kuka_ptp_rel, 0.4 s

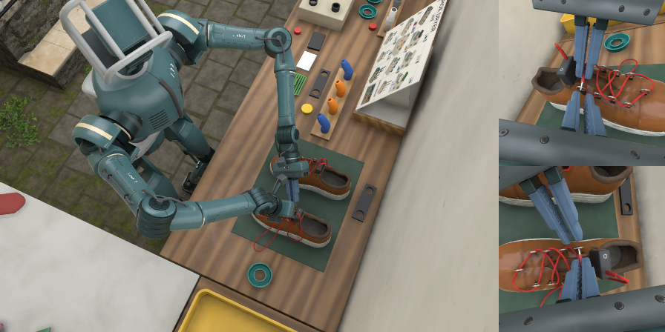R joints 109 26 -131 88 -77 30 -44, 582 -94 119, 37 33 -87, 90 9 42, 3. L joints 88 24 -114 87 -121 8 -6, 575 -42 110, 45 -72 -53, -83 -13 -54, 8. Torso joints 396. Base. Camera 676 -530 1392, -20 38 -90, 90 43 -2

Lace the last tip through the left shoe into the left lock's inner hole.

R: PTP_REL {A1 -1.75, A2 -0.89, A3 2.33, A4 -0.64, A5 -2.97, A6 1.33, A7 2.64}
R: GRIP(0.1)
L: PTP_REL {A1 14.35, A2 -14.05, A3 -26.73, A4 -6.90, A5 4.47, A6 -21.66, A7 21.43}
L: GRIP(8.9)
